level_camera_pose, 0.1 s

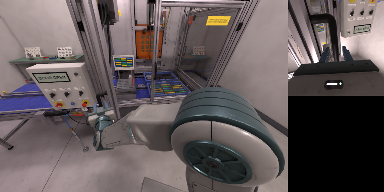R -238 346 403, -42 0 91, -91 0 -42, 42. Base. Head 16 35. Camera 1615, 0 58 81, 100 0 0
R441586351458500591409500458042 B500500500 E500500

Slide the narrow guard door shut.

R441586352458499591409500458002
